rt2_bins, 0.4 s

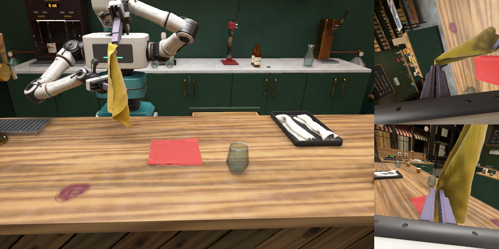R 476 127 1124, 56 83 -10, 83 -56 0, 9. L 525 126 1331, 84 7 -53, -54 8 -84, 2. Base. Camera 1569 420 1463, -91 -2 -40, -3 100 1

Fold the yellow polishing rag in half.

0 128 128 128 128 128 128 236 128 128 128 128 128 128 252 128 128 128
